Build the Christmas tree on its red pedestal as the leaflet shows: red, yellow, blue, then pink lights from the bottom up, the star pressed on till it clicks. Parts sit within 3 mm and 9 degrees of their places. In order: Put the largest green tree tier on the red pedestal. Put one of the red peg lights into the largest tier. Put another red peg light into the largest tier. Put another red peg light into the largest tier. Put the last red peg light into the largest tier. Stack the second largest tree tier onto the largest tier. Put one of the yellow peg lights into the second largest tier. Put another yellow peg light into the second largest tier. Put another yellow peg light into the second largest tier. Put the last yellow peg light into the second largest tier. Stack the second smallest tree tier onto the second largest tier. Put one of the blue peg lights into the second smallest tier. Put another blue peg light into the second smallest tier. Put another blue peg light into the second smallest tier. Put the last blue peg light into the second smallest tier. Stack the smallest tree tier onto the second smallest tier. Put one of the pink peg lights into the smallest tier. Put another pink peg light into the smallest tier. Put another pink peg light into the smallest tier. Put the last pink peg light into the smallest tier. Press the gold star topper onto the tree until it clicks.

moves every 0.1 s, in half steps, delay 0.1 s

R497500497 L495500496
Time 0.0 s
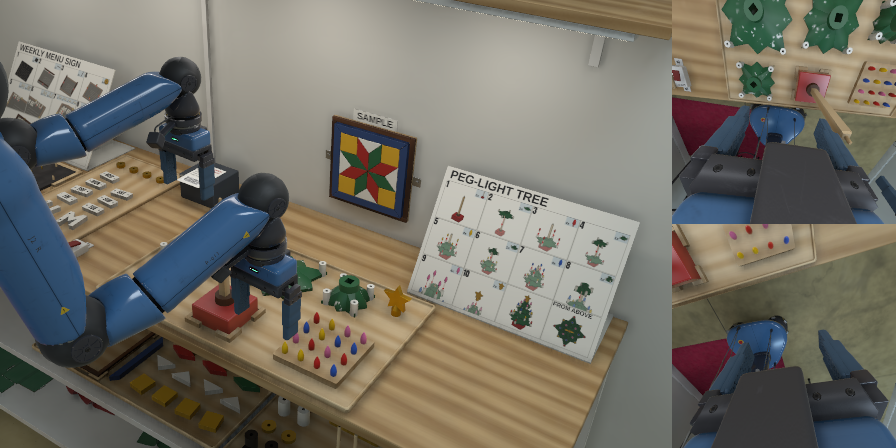C532 R476693484500600500581500441094e413661434 L430679570500600500581500441094e363637522

L499500498 B501499501
B505495504
B510490509
B514486513
B518482516
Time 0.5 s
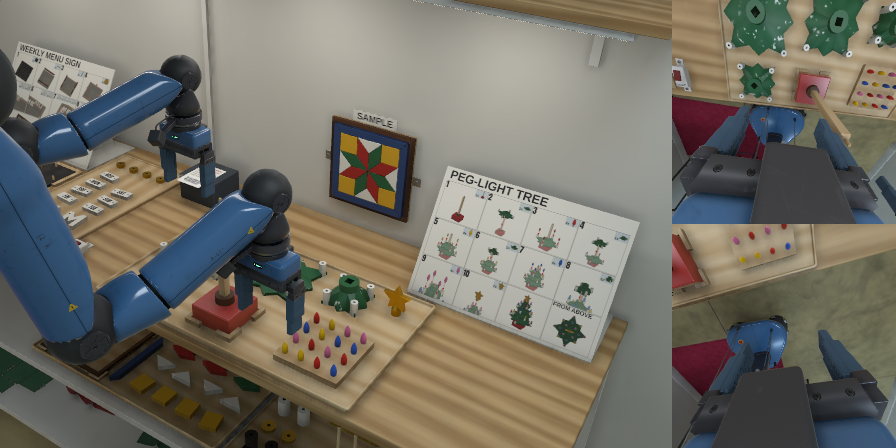C532 R479692487500600500582500443094e419661437 L431679573500600500582500443094e366637523

B523479519
B526476522
B528474524
B529472526
B530472526
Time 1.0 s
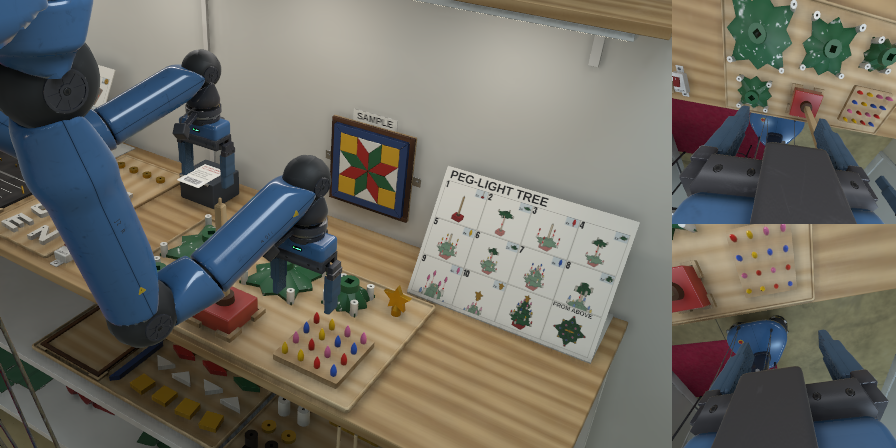C532 R494693504500600500587500450094e438661448 L439679585500600500587500450094e378637529

B530472526
B529473526
B527474524
B525476522
B522479520
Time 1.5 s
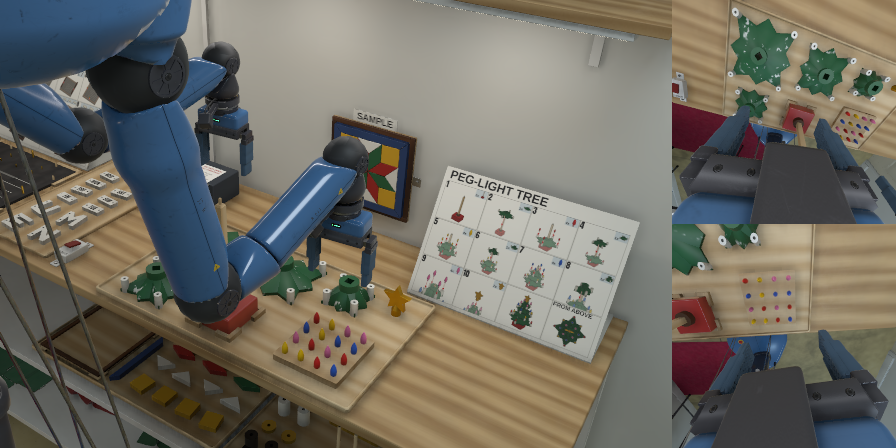C532 R509693522500600500591500459094e458661461 L446680598500600500591500459094e391636537

B518483516
B513487511
B509491507
L502510515 B505495505
hold
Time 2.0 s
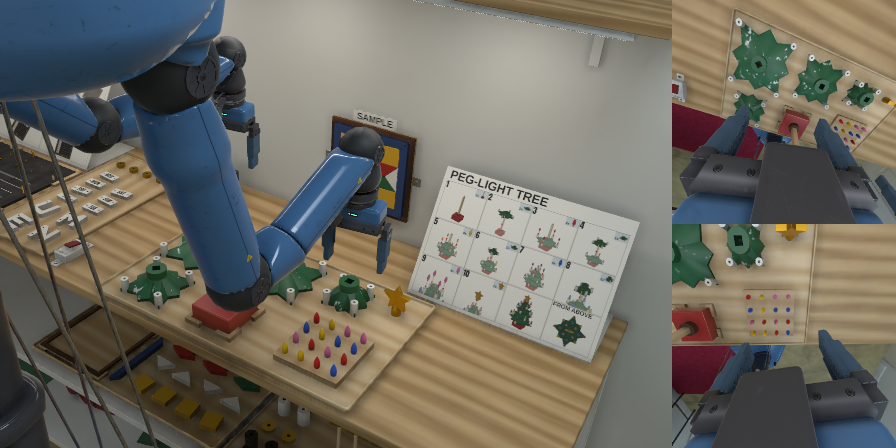C532 R514693530500600500593500463094e468660470 L449679602500600500593500463094e397633543

hold
hold
hold
hold
hold
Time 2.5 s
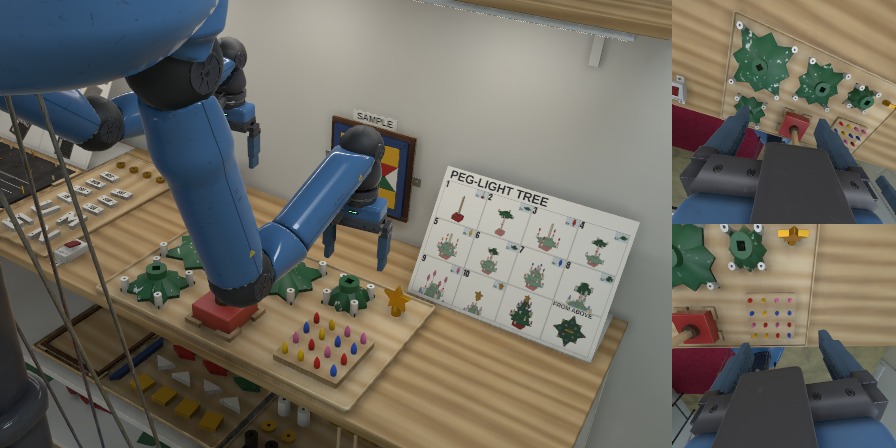C532 R514693530500600500593500463094e468660470 L448679602500600500593500463094e397633543

R503502505 L503504505
hold
hold
R499500498 L496500499
R502512494504500499500 L494506500504504499500
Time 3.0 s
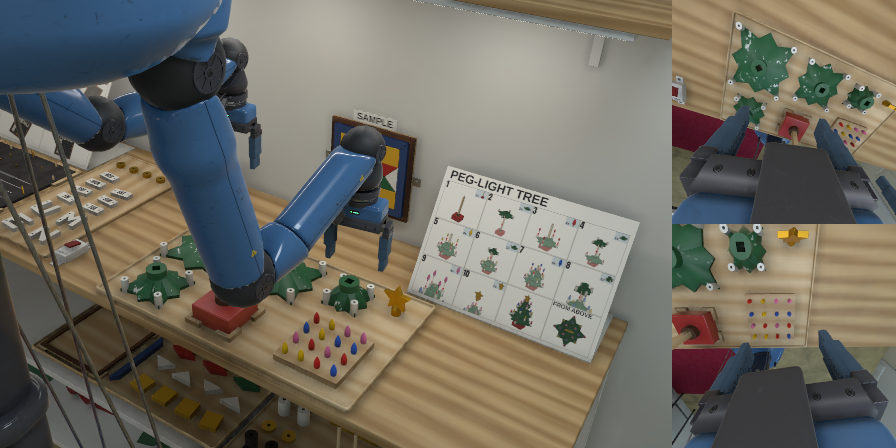C532 R514693531500600500593500463094e468660471 L448680604500600500593500463094e397633543

R505530491507500496500 L491516504509508496468
R510552488512500495500 L484528512512512493500
R515566490516500494460 L480540519517516492500
R516574488517500492460 L474550524522518490500
R516572488517500492460 L472554525523520486500
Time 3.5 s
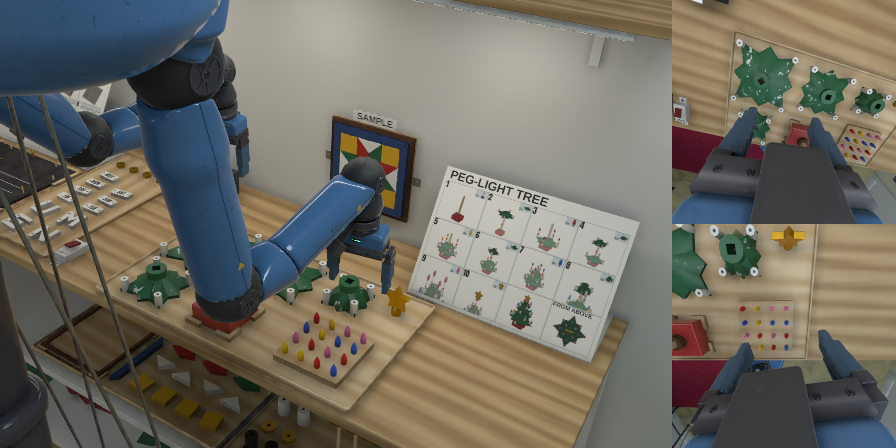C532 R517708528504599512593500463094e463662462 L444689607507599513587500451062e390642538

R512558489514500494500 L472556525523522484500
R505540491510500495460 L472554523523522484500
R503520497505500497460 L472554523523522484500
R500506500502500499468 L477556522522522481500
R500500500500500500500 L479558521520520481500
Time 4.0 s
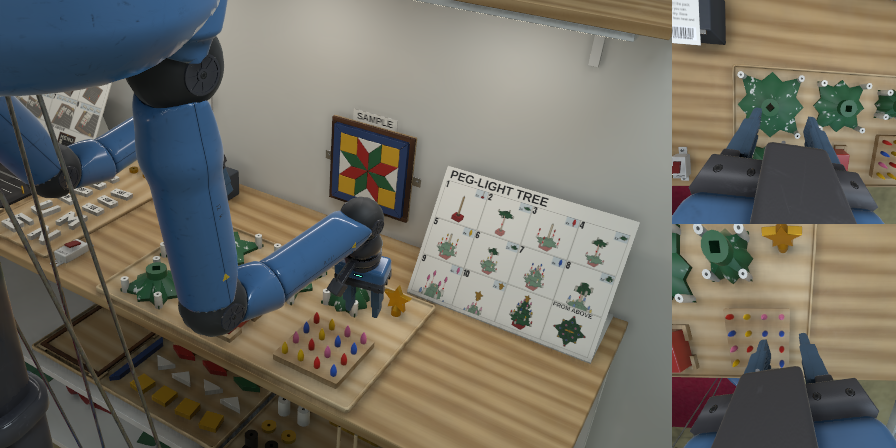C532 R519718526508598520593500463028e459663457 L436705614527591530575500434062e377652529

L482560520520520481500
L487562517521522479500
R500498500 L492560512519522478500
L496554507516518480500
L499546504513514483500
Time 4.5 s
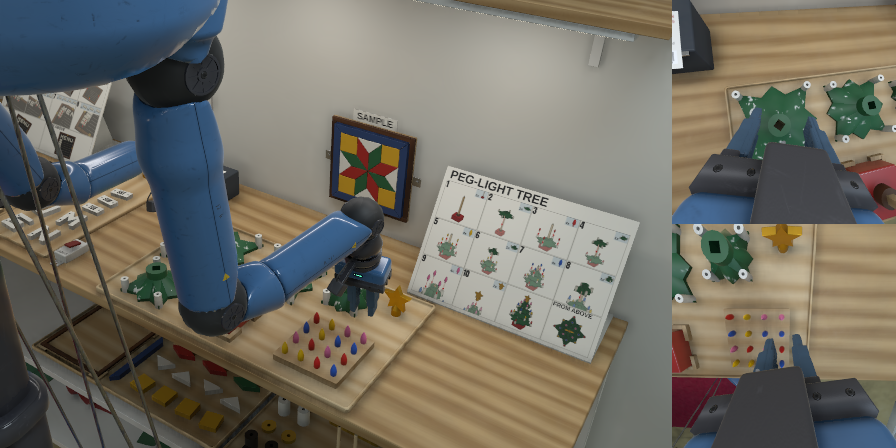C532 R519718526508598519593500463025e459663457 L433721618550578538560500420062e370654527

L500534500507508490500
L500522500
L500512500
hold
hold
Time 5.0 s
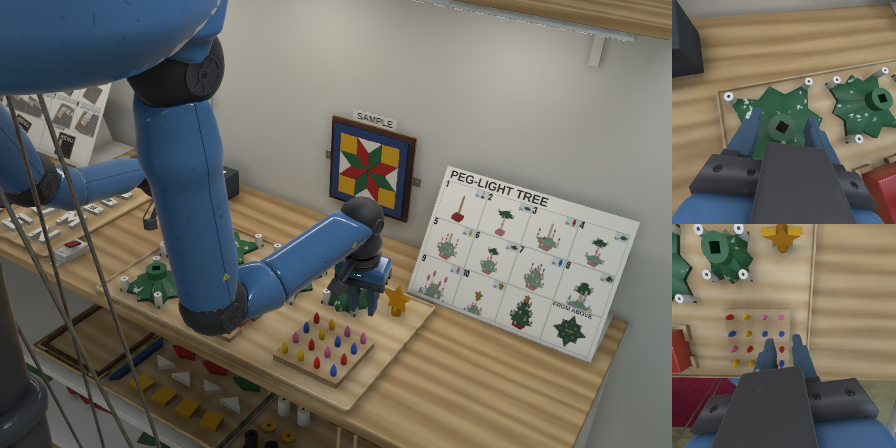C532 R519718527508598519593500463025e459663458 L433727619555574538557500418062e370654528

hold
hold
L502512499
L503524497
L502528499
L500530500
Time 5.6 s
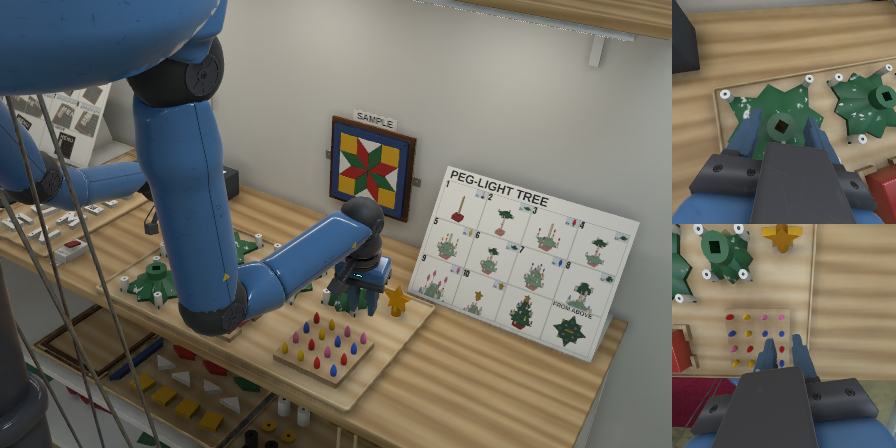C532 R519718527508598519593500463025e459663458 L434731618555574538557500418062e371653530

L500526500
L500516500
L499508498
hold
hold
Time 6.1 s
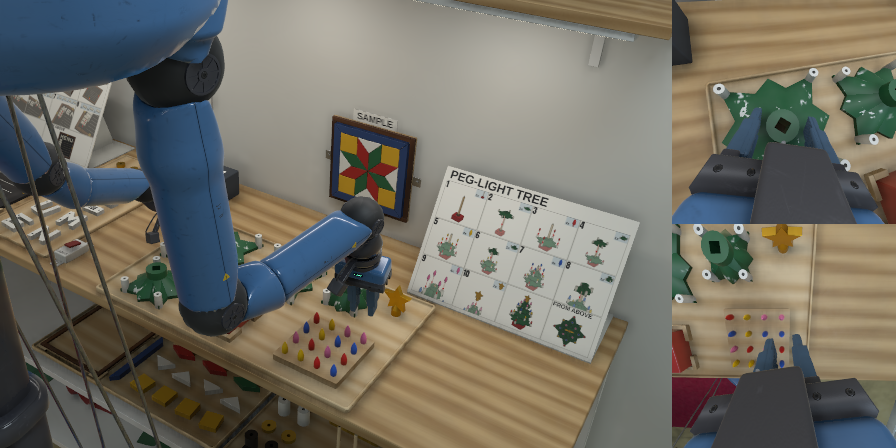C532 R519718527508598519593500463025e459663458 L433735618555574538557500418062e372651533

L500500500500500500460
L500500500500500500460
L500498500500500500460
hold
L500500500500500500460
L500500500500500500490
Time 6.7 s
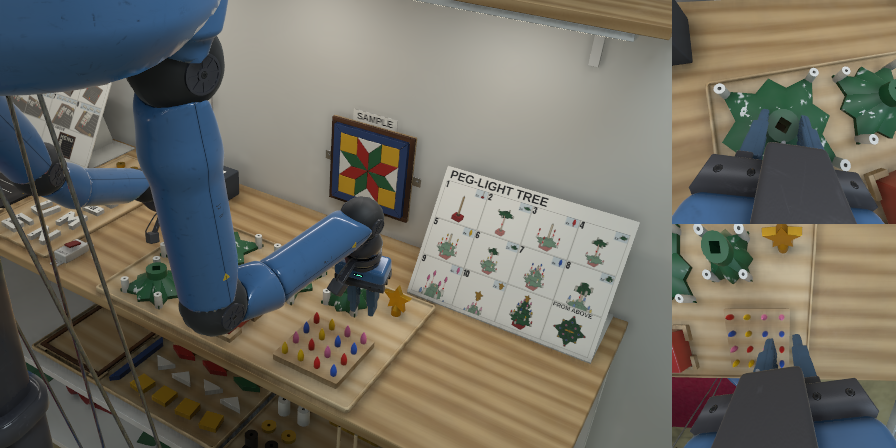C532 R519718527508598519593500463025e459663458 L433735618555574538557500418042e372651533

L500498500500500500490
L500486500500500500490
L500468500
L502442499500506500500
L502418492500510500500
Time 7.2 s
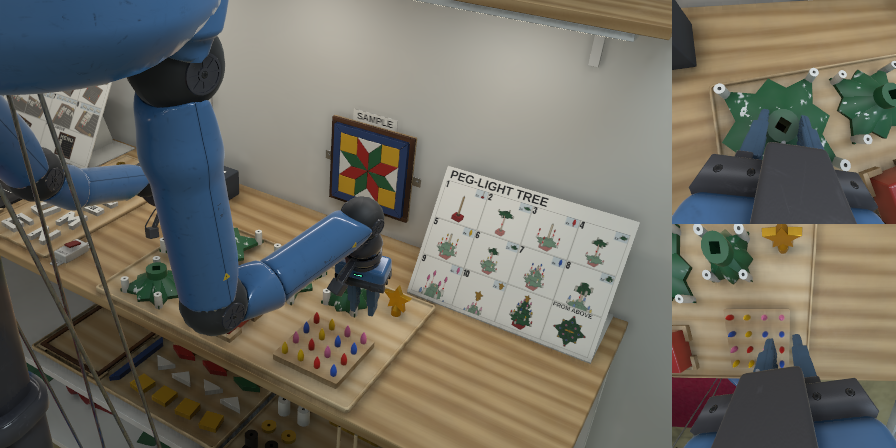C532 R519718527508598519593500463025e459663458 L434729618555575537556500417042e371653529

L503402488502514499500
L507396483502516499500
L509396478501516498500
L510398472501518498500
L511398468500518500500
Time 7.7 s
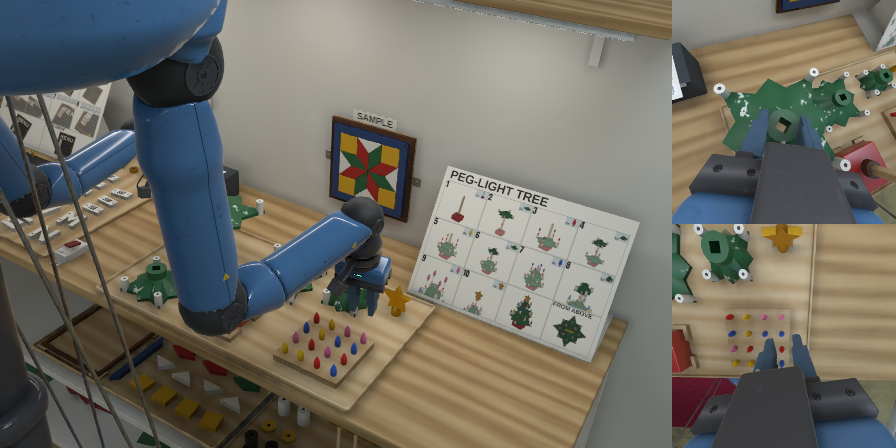C532 R519718527508598519593500463025e459663458 L435701613560574529543500410042e367657522

L513400462500518500500
L515402454501518498500
L516404446501518498500
L517408440500520500500
L517414434500522500500
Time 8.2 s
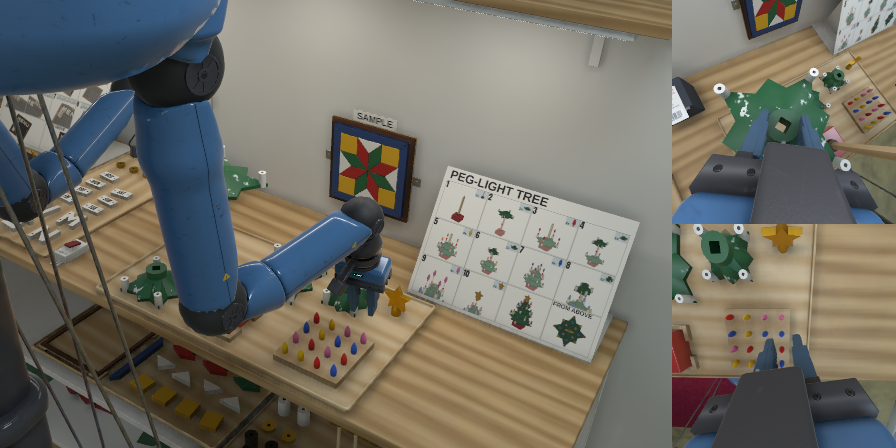C532 R519718527508598519593500463025e459663458 L439675599564575519528501404042e368657521

L520422425499522498500
L523432415499522498500
L523444407501524498500
L523456400500524500500
L524474395500526500500
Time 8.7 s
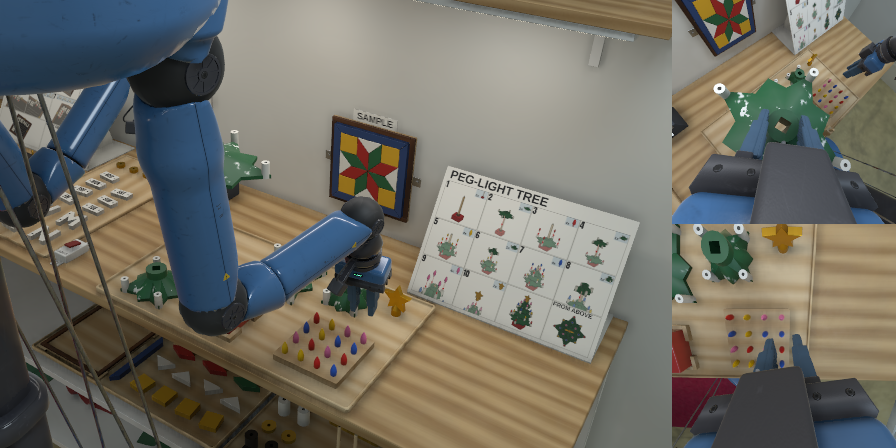C532 R519718527508598519593500463025e459663458 L444658576566575505507500400042e369658516

L524492395499530498500
L522508411499528498500
L517516434500524500500
L511514462500518500500
L504510487498510499500
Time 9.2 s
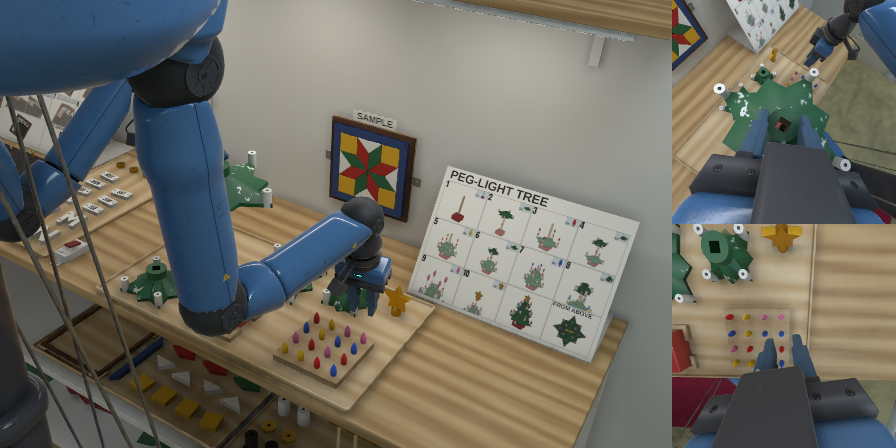C532 R519718526508598519593500463025e459663458 L449660555566575490485500401042e368660510

L501506498
L500500500
hold
hold
hold
hold
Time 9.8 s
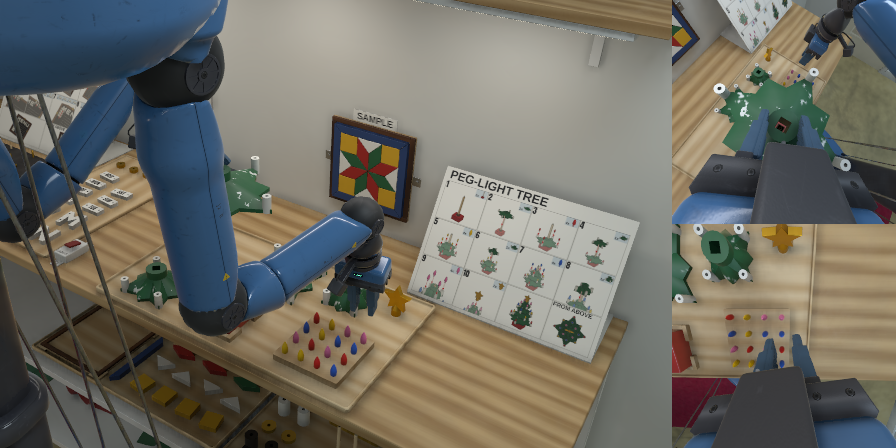C532 R519718527508598519593500463025e459663458 L450661555566574488483500401042e368660510

L501498498
hold
hold
hold
L498508499
L498518499
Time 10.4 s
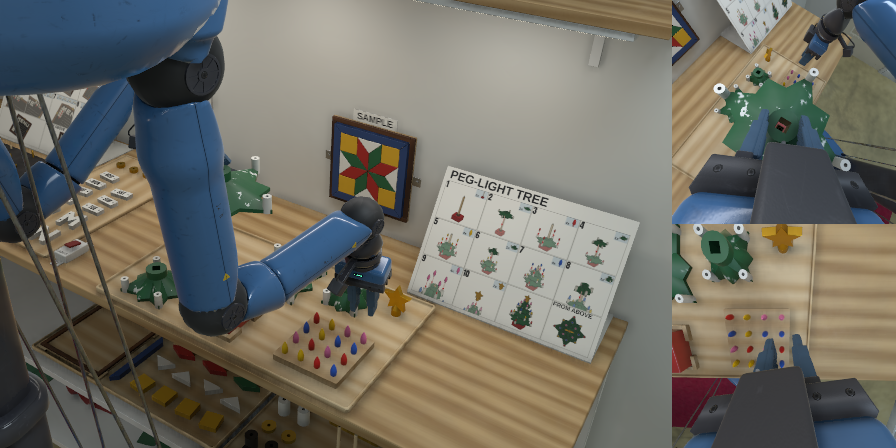C532 R519718527508598519593500463025e459663458 L450661555566574489483500401042e368660509

L498524499
L498526499
L500530500
L500538500
L498548499
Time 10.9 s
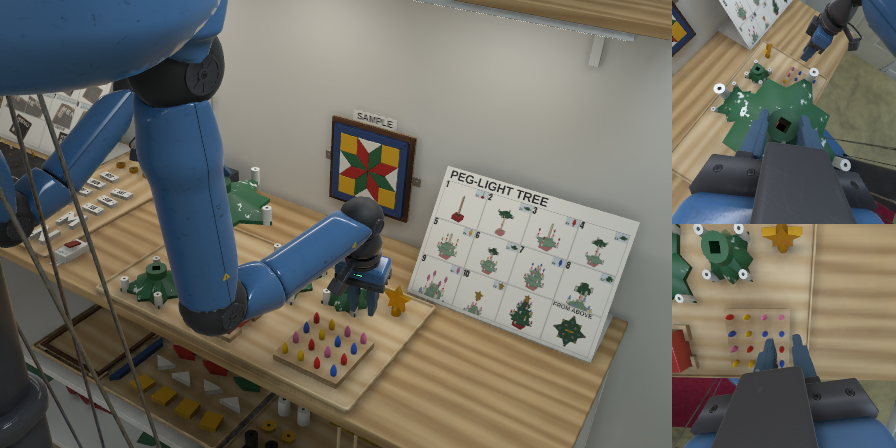C532 R519718527508598519593500463025e459663458 L450669555566574488483499401042e365661506

L498554499
L500558500
L499558502
L498560501
L500558500
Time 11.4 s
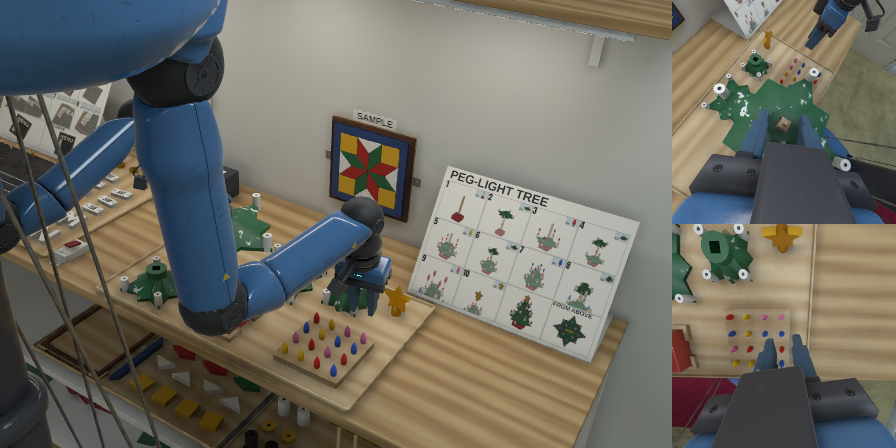C532 R519718526508598519593500463025e459663457 L450685555566574488483499401042e362662502

L500558500
L499560502
L499560502
L500558500
L500558500
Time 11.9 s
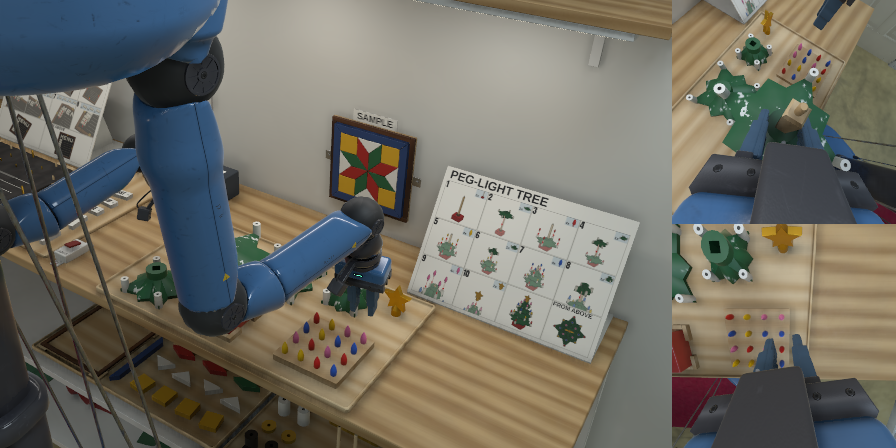C532 R519718526508598519593500463025e459663457 L450703555566574488483499401042e360663500

L499558502
L499554502
L499550502
L499534502
L499518502
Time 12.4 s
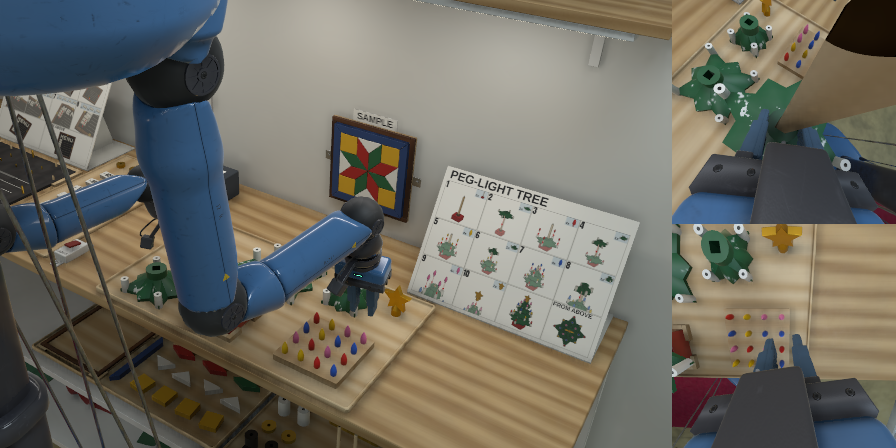C532 R519718526508598519593500463025e459663457 L450718555566574488483499401042e361662501

L499508502
hold
hold
L500500500502500501520
hold
L499500502500500500500
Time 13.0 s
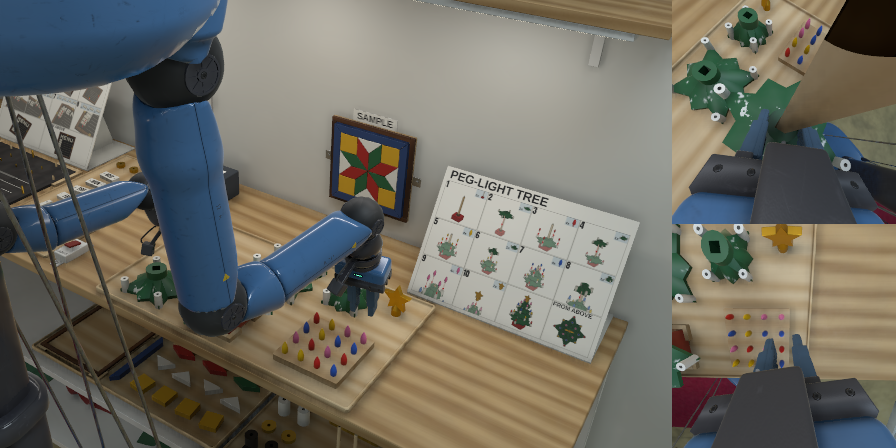C532 R519718526508598519593500463025e459663458 L450720555566574489483500401042e361662501

hold
hold
hold
R497504497 L492496498
R490516491502504499500 L481490501
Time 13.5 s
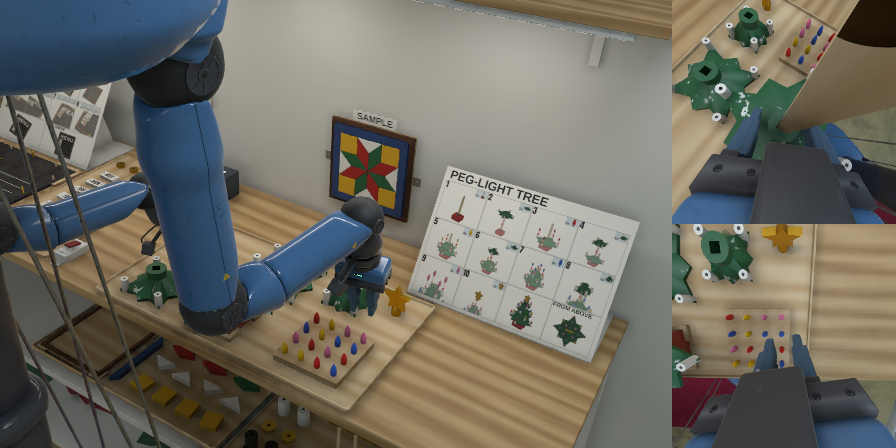C532 R519718527508598519593500463025e459663457 L450720555566574489483500401062e361662500

R482530482502508499500 L463482506
R474542476503510497500 L443474510
R470556473506514495500 L430472513500494500500
R471568471507520496500 L425472516501480502500
R479568477507520498500 L418480516501470504500
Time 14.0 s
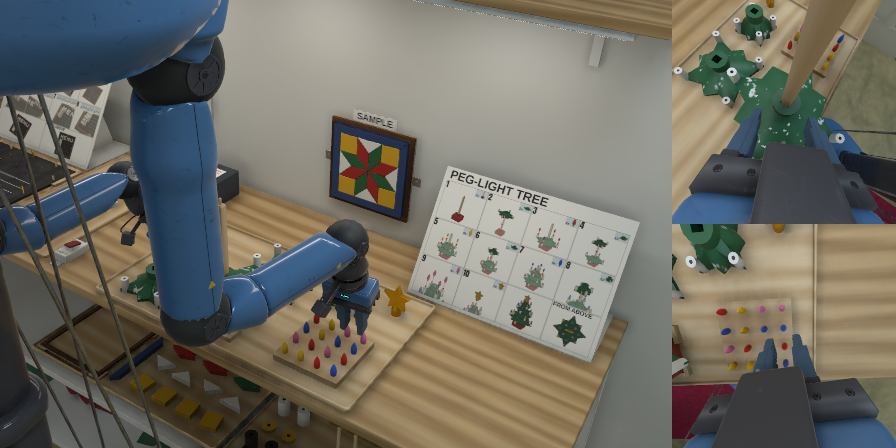C532 R513730521512597522589499454025e451663449 L435714558566575492487500401062e354663493

R493560490504512499500 L416490517501468504500
R501544498 L418500518499466504500
R502528501 L418508518498464506500
R502516501 L418512518498466506500
R500506500 L416516517498466506500
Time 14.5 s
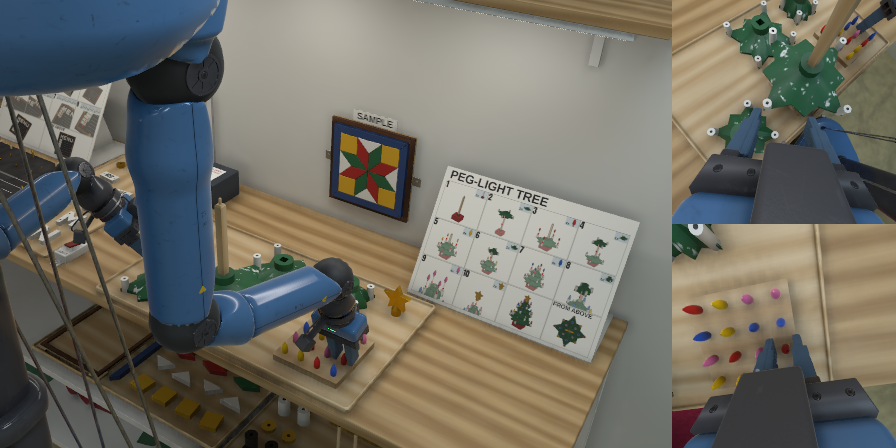C532 R511743519514596523585500447025e451663449 L412713562562577512519500402062e349662479

L418516518498466506500
L425514516498470506500
L438512511498476506500
L458508509499482504500
L473506507499488502500
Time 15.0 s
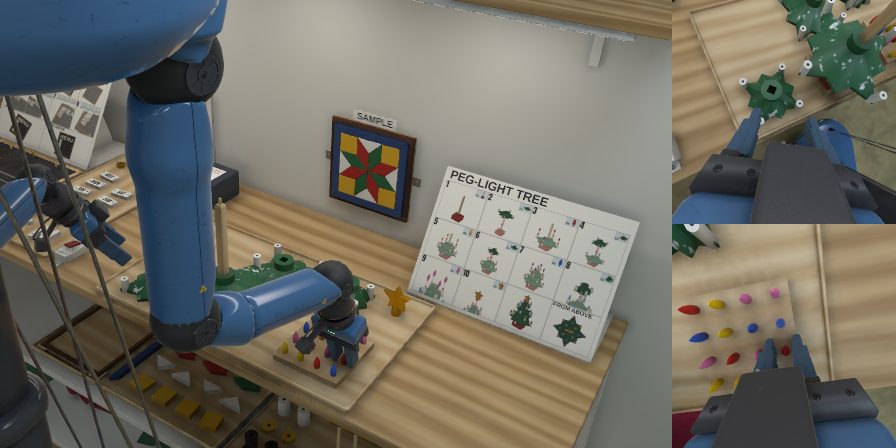C532 R511743519515596523585500447025e451663449 L392716566554580526544500410062e351661471

hold
hold
hold
R500498500500502500475
hold
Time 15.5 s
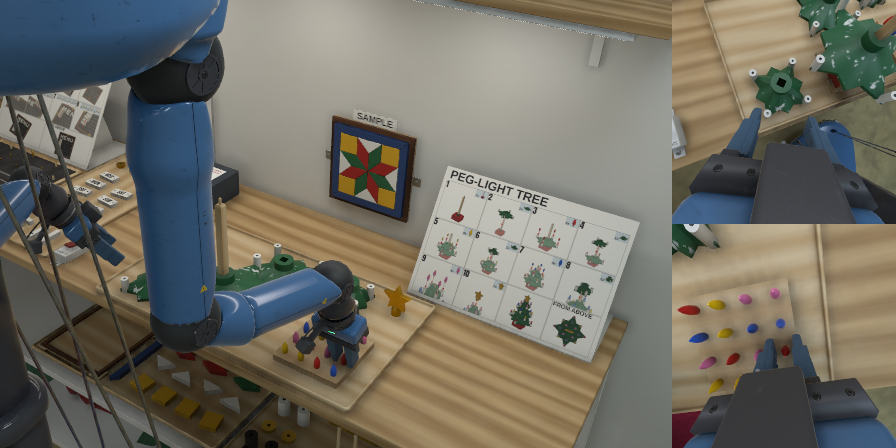C532 R511743519515596523584500446025e451663449 L390717567552581528547500412062e351661471

R500500500
hold
hold
hold
R500492500
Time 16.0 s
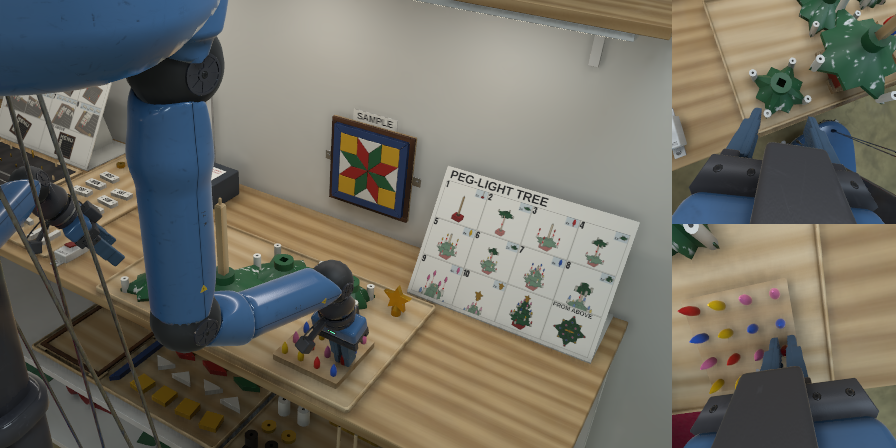C532 R511743519515596523584500446012e451663449 L390717567552581528547500412062e351661471

R500480500
R491462502501498498500
R478442504501496498500
R456432508500494500500
R433434514499494502500
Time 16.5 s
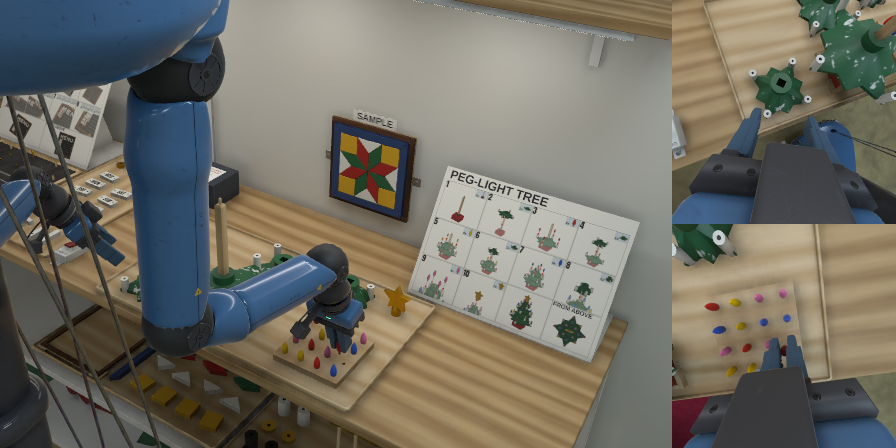C532 R506731520515596524586499448012e448663444 L390717567552581528547500412062e351661471

R416440517499494502500
R410444517500494500500
R407450519502494501500
R405458520501494502500
R400466521499494502500
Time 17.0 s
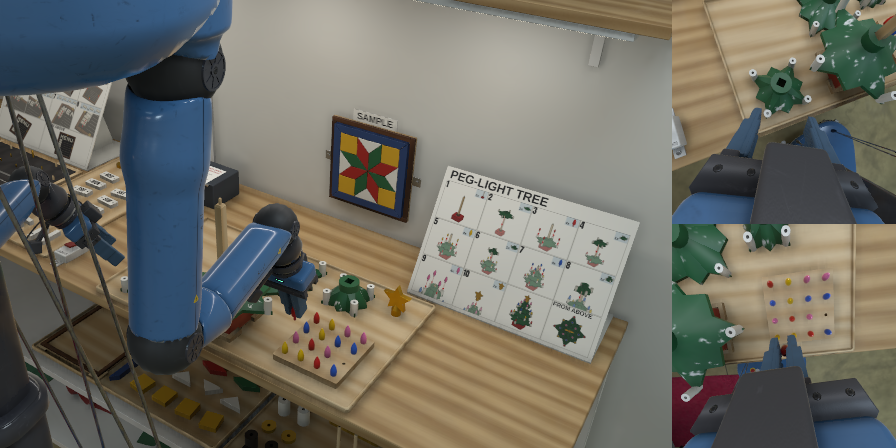C532 R482716525514596525588499453012e448661434 L390717567552581528547500412062e351661471

R398472522499494502500
R396480522499494502500
R394486521501494502500
R392498521501494502500
R393510519499494502500
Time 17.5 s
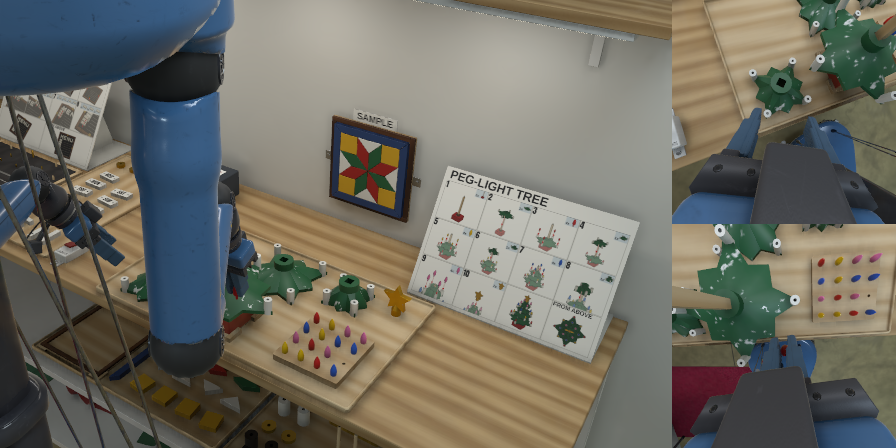C532 R453711530513596525591499458012e455662436 L390717567552581528547500412062e351661471

R402520515499494502500
R419528512499494502500
R441528508
R468522503499498502500
R487514502
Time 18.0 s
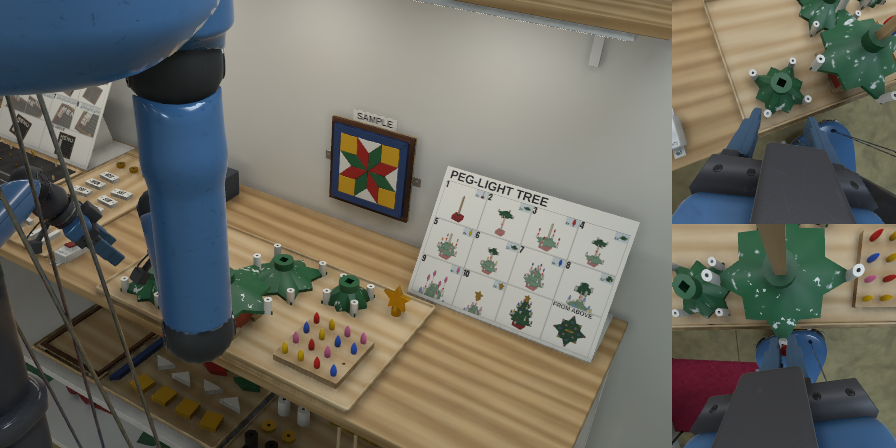C532 R434717533512596525592499461012e457663443 L390717567552581528547500412062e351661471

hold
R500502500
hold
hold
R499502498
R499506496
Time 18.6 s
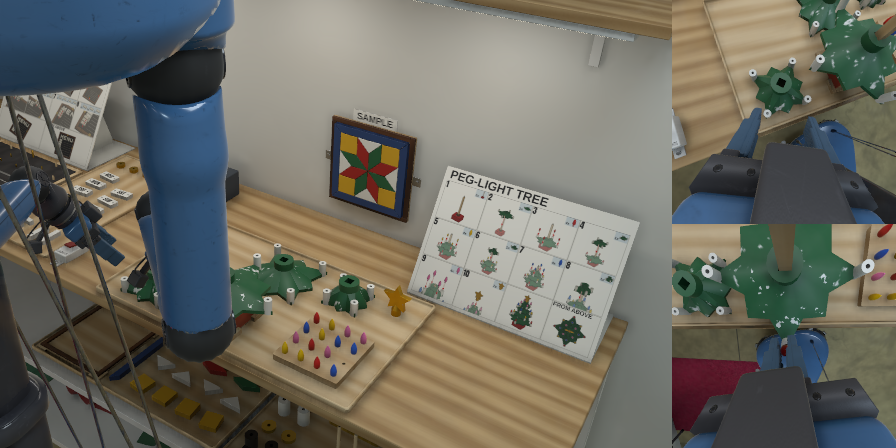C532 R434718533511596525592500461012e457663444 L390717567552581528547500412062e351661471

R501508496
R501510498
R500512500
R499512502
R499510502
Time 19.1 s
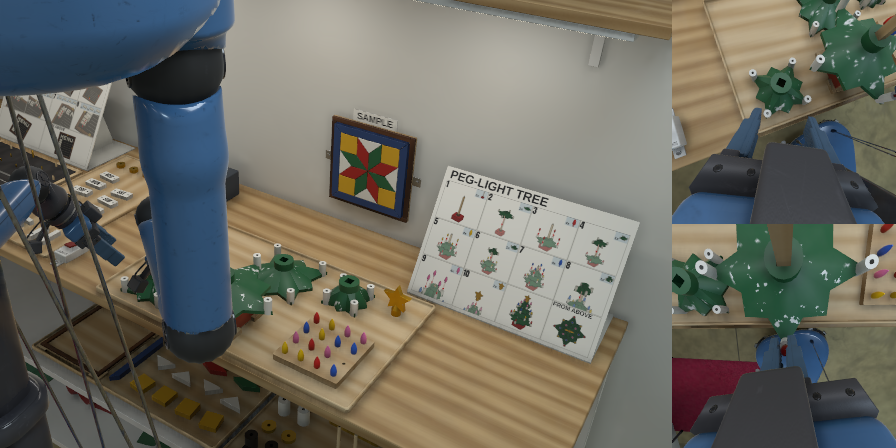C532 R434721532511596525592499461012e457663443 L390717567552581528547500412062e351661471

R499508502
R498506499
hold
hold
hold
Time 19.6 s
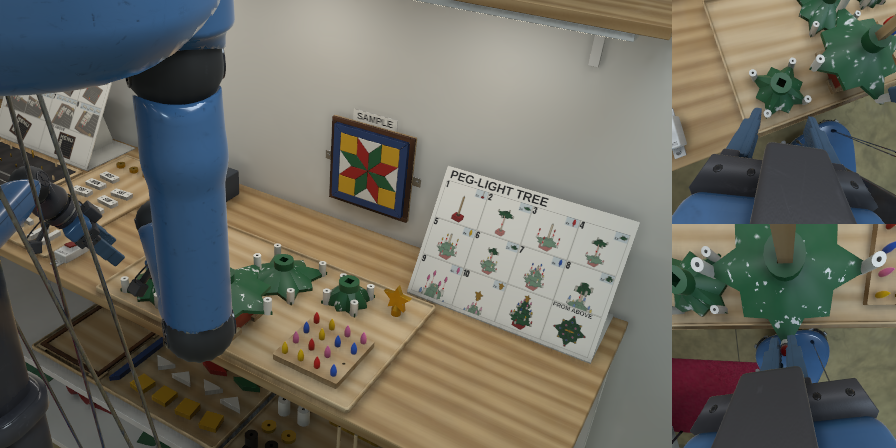C532 R433723533511596525592500461012e457663444 L390717567552581528547500412062e351661471

R500500500500500500513
hold
hold
hold
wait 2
R500490500
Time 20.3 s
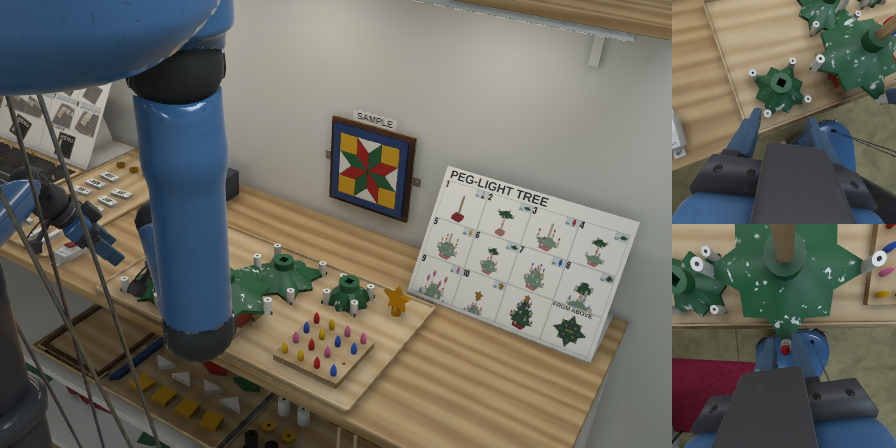C532 R433723533511596525592500461025e457663444 L390717567552581528547500412062e351661471

R501476498
R501464496
R506458495502502501500
R515462492
R530472490502504499500
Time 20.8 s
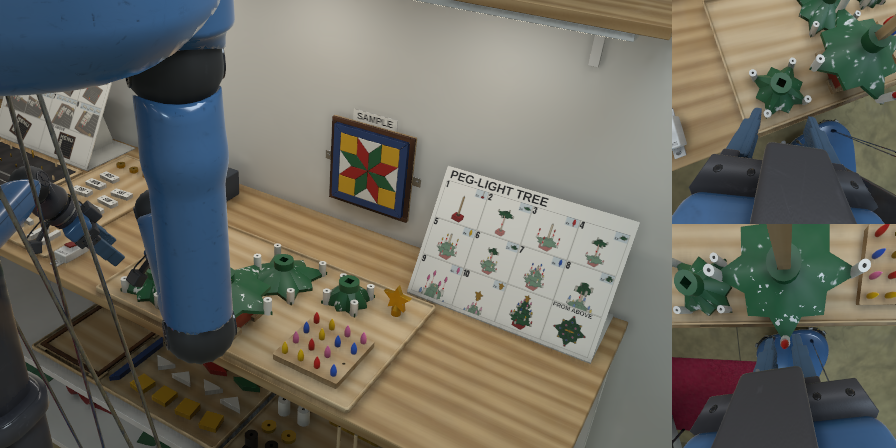C532 R434714532511596526592500461025e457663441 L390717567552581528547500412062e351661471

R550480485502506499500
R571480479502506499500
R586484475503506497500
R595494473505506497500
R600506473505506497500
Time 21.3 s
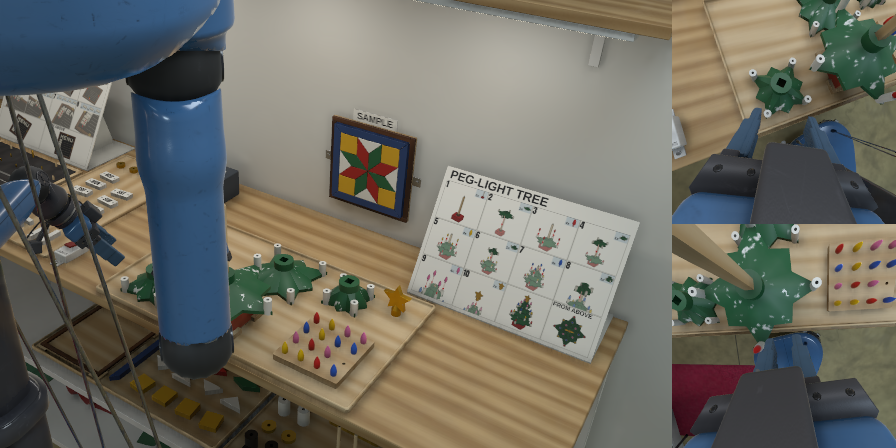C532 R453709527513595528590500456025e456661430 L390717567552581528547500412062e351661471

R601518475504506495500
R598530477504506495500
R593542479505506497500
R590552483505506497500
R587562481504506495500
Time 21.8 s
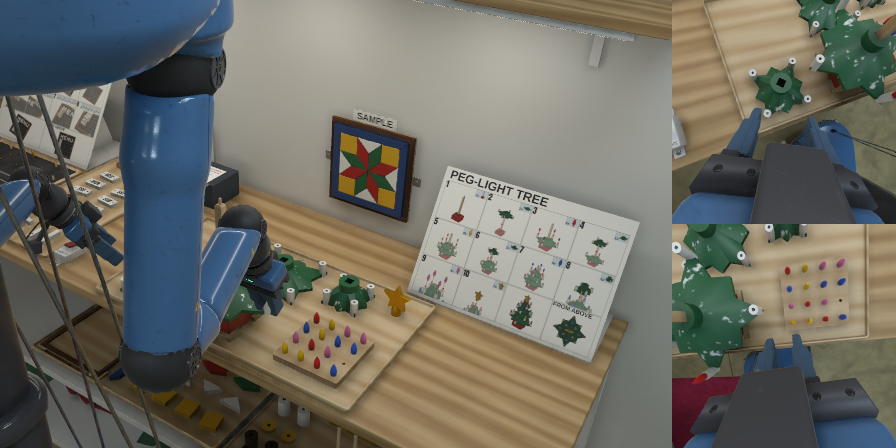C532 R479717520516594531587501451025e444659426 L390717567552581528547500412062e351661471

R580568484504506495500
R573570486506506495500
R555570491506504495500
R528566496503504497500
R511552499
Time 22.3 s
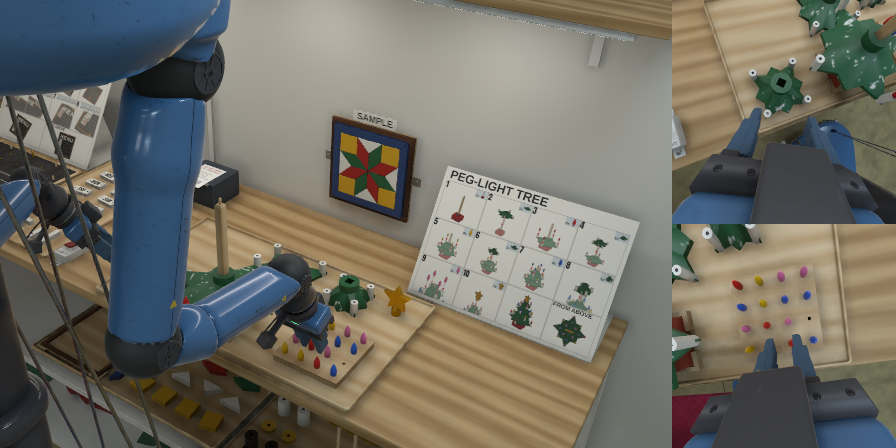C532 R498736516521592534585501447025e441661434 L390717567552581528547500412062e351661471

R502534499
R500518500
hold
hold
hold
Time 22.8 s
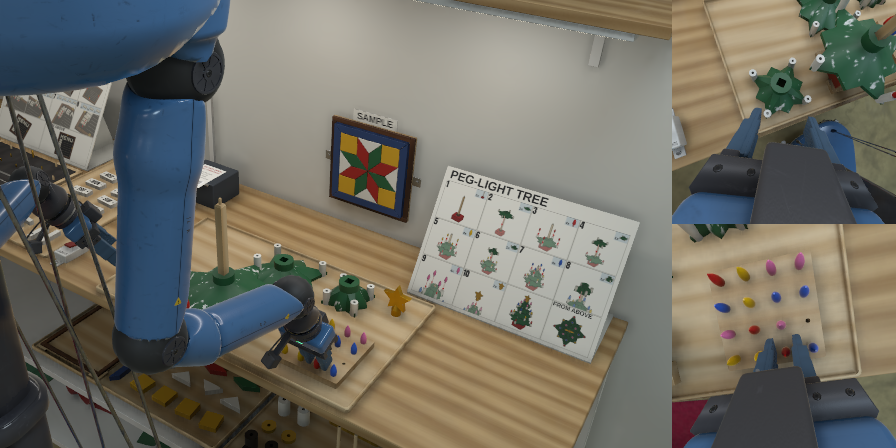C532 R499742516522591534585500447025e442661435 L390717567552581528547500412062e351661471

R499500498
R499500496500500500475
R499500498
hold
hold
hold
